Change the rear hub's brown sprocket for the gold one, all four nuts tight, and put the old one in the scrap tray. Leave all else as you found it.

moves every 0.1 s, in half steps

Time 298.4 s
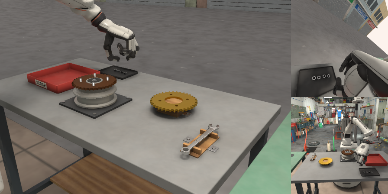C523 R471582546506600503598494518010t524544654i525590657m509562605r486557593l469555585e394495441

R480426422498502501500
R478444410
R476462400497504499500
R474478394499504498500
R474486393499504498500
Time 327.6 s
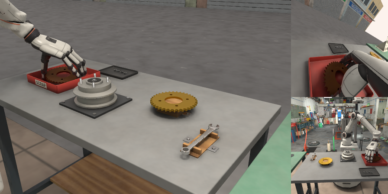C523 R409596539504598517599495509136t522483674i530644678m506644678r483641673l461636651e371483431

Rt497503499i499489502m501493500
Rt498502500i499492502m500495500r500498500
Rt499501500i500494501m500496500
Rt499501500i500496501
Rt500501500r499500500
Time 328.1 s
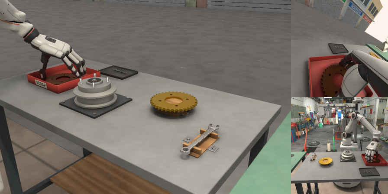C523 R409596539505598517599494509136t521481673i529638679m506642678r484639673l461636651e370483431

Rt501503501m499498500r499500500
R501504497
Rt501500500i501505498m499504499r499505499l499506497
Rt500495498i501514495m500511497r500514496l499515492
Rt500492496i500519492m500515495r500518495l499519489
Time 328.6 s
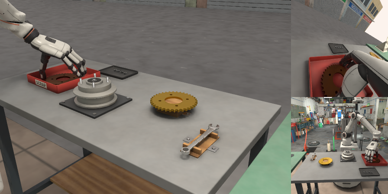C523 R409596539505598517599494509136t522480672i530647676m506648676r482649670l461645647e370483431

Rt500492497i500516494m500515495r500516495
Rt500495497i500508496l500508494
Rt500498499
hold
Rl499504497
Rt500501500
hold
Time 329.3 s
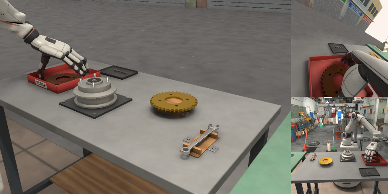C523 R409596539505598517599493509136t521473669i530659671m506660672r482661667l461654641e370483432

R499492498
R501470497
R501440497
R501412497
R501398497
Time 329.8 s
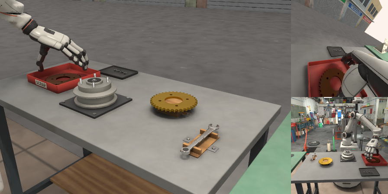C523 R409585539505598517599493509136t521474669i530659671m506660672r482661667l461654641e370480427

R511398490
R526402478
R550430461498502501500
R569460445496502499500
R581486436
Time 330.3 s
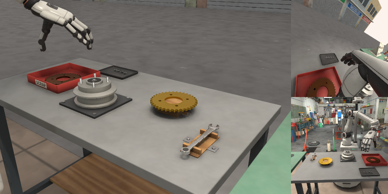C523 R417564533505599516599493509136t521474669i530659671m506660672r482661667l461654641e372475414

R582500434497502497500
R584506433
R586506433497502497500
R585506431497504497500
R584506431495504498500
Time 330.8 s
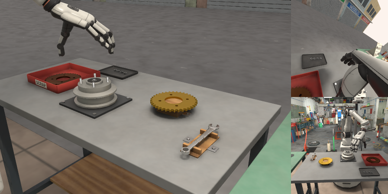C523 R443565514507599513599492508136t521474669i530659671m506660672r482661667l461655641e375472404

R584506433
R586506433496502495500
R585506431496504495500
R585506431496504495500
R584506433497504497500
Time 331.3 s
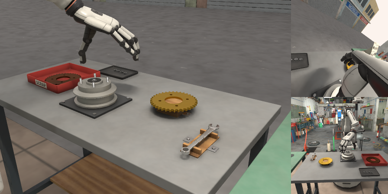C523 R467567496508599509599491507136t521474669i530659671m506660672r482661667l461655641e377471400

R584506433497502497500
R584506433496502495500
R584506433496504495500
R583506436497504497500
R584506433497502497500
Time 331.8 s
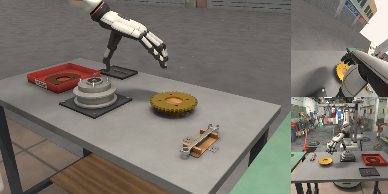C523 R488569480509599506599490505136t521474669i530659671m506660672r482661667l461655641e382472399

R586506433496502495500
R584506433496504495500
R585506435496504495500
R581510436
R571514444497502497500
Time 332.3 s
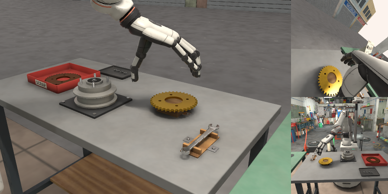C523 R514571460511599503599489504136t521474669i530659671m506660672r482661667l461655641e392474400

R556518454497502497500
R531526474
R511530490499502496500
R500520500
hold
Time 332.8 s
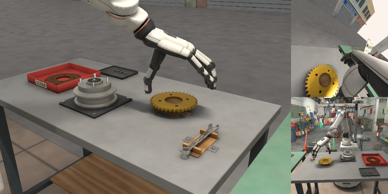C523 R522578453512599501599488503136t521474669i530659670m506660672r482661667l461655641e398476401

R498498501
hold
hold
hold
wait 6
R496516518t500494497i500507495m500506495r500506495l500505496
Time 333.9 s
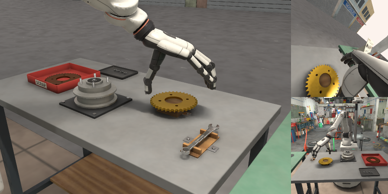C523 R522578454513599501599487503136t521474669i530659670m506660672r482661667l461655641e398476401

R497536537t500491495i500509493m500509493r500508493l501506495
R497548544t501492496i500508494r500508494
R497548537t496496497r500504497l500505496
R496544523t500498498l499505496
R499536509t500499499l498506495
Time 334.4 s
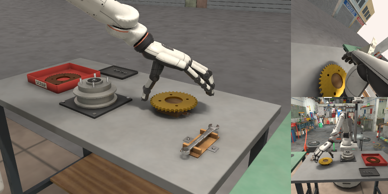C523 R521590463512599501599488503136t520465664i530668664m506669665r482669660l461661636e404480408

R498526501l498505496
R497518499
R497508499
Rl500501499
hold
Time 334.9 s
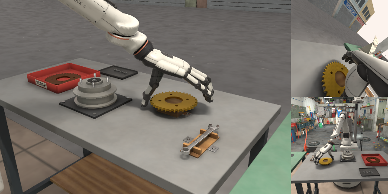C523 R521595464512599501599488503136t521465663i530668664m506669665r482669660l460666632e406482409

hold
R499498498t500505503i500496504m500495504r500495504l500495504
hold
Ri500495504m500495504r500495504
Ri500493504m500495504r500495504l500498502
Ri500494504m500495503r500495504l500498502
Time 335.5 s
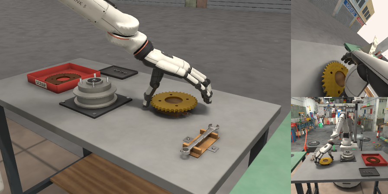C523 R521595464512599501599488503136t521470666i530662669m506663670r482663664l460661636e406482409

Rt500501501i500495504m500494504r500494504l500497502
Rt500503502i500495503m500494503r500494504l500496503
Rt500504502i500494503m500495503r500494503l500496503
Rt500504503i500493504m500495503r500494503
Rt500504503m500496503r500494503l500496503
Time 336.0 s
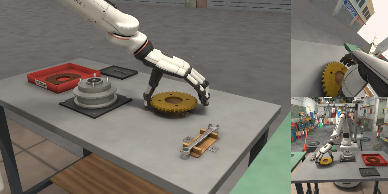C523 R521595464512599501599488503136t521474669i530653674m506654675r482654670l460655640e406482409

Rt500505503i500494503m500495503r500495502l500495504
Rt500505502i500493502m500495501r500495501l500495504
Rt500501500i500494502m500494501r500496500l501495503
Ri500497501m500495500r500494500l501493504
Ri500494500m500494500r500494500l500495503
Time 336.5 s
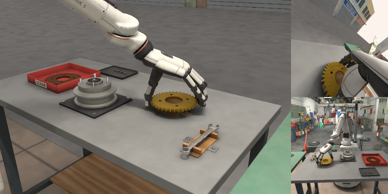C523 R521595464512599501599488503136t521476671i530645678m506646678r482646672l461645647e406482409

Ri500495500m500495500r500494500l499495503
Rm500495500r500494500l499495502
Ri500504500m500495500r500494500l500496502
Rm500495500r500494500
Rt500505501i500497500m500499500r500497500l500505498
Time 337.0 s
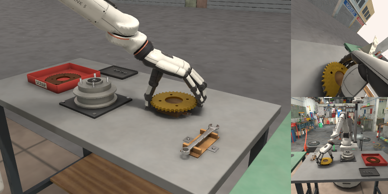C523 R521595464512599501599488503136t521476670i530644678m506639678r482636672l460638650e406482409

Rt500515504i500488501m500497500l500501500
Rt500525506i500484502m500493501l500497501
Rt500526506i499486502m500491501
Ri499484503m500489501r500495501
Rt498521504i499482503r500493501
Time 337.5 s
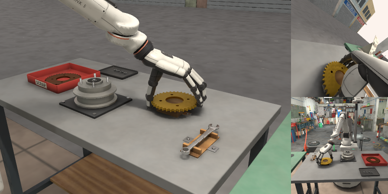C523 R521595464512599501599488503136t522483673i530642678m505642678r482637672l460636651e406482409

Rt498520503m501487500
Rr501493501
hold
Rt496519503i499480503
hold
R502496499
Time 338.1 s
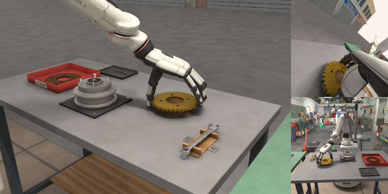C523 R521595464511599501599489503136t523483674i530643677m506643678r482637672l460636651e406482409

R502494499
R502488499t495519502r501493501
R499480498
R499472498
R500464500t494518502i499478503r502494501
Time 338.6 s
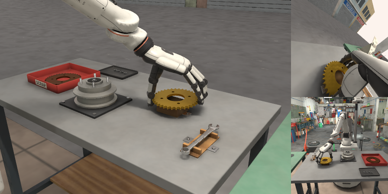C523 R521592463512599501599488503136t523484674i530644677m506644678r482638673l460636651e405481408

R498454501
R498448501
R497446499t494517502i499478504r501494501
R497450499
R499454498
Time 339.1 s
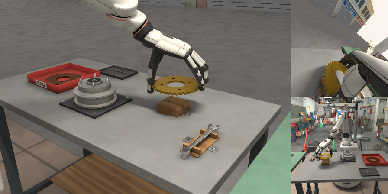C523 R521580464513599501599487503136t521484674i531644677m506644678r482639673l460636651e401478406

R499464498
R497476499t494516502i498477504m501484501r501494501
hold
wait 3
Rt496515501r501495501
hold
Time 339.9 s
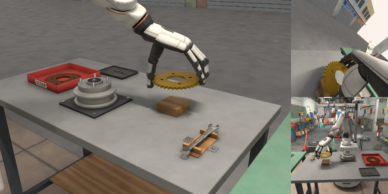C523 R521576464512599501599487503136t520484674i531644677m506644678r483639673l460636651e399478405

hold
hold
R484486504
R467480508t497514502i498476503m500485500
R447472513
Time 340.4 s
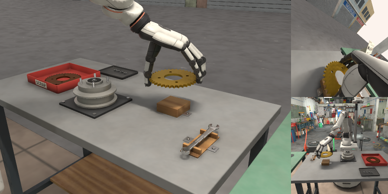C523 R518574465513599501599487503136t520484674i531643678m506643678r483639673l460636651e397477404

R431472514
R422476520
R418484519
R416492520497500503500
R414494521t498515502r501496500
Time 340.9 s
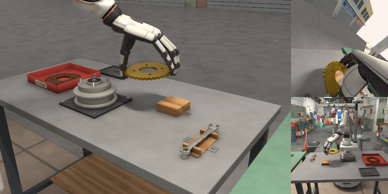C523 R497570470514599501599486503136t520483674i530642678m506643678r483638673l460636651e384472399

R415496522
R414496521498500505500
R412496521
R414496521
R412498521
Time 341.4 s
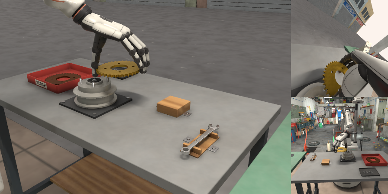C523 R476570475513599500599487502136t521483674i530642677m506643678r483638673l460636651e375471394

R416498520498500505500
R420498520
R431502516
R453512511
R474522505
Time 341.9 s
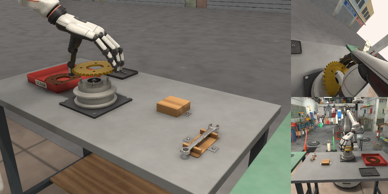C523 R454572481512599499599488502136t522483674i530642677m506643678r483638673l460636651e371470391

R492524501
R499516496
R499504496
hold
hold
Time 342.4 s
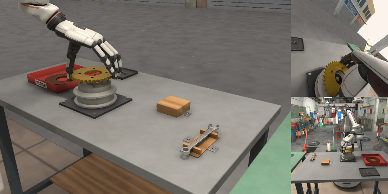C523 R453576481510599499599490503136t522483674i530642677m506643678r483638673l460636651e372470392

hold
hold
hold
R501496497
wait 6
R501496497498498501500
R501500497496498501500
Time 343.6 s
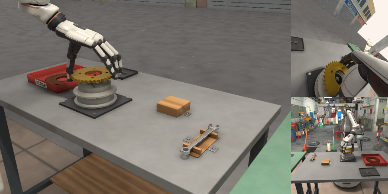C523 R453577481510599499599490503136t522483674i530642677m506643678r483638673l460636651e372470393

R499502498
R499502498
R499500498
R499500498
R499502498
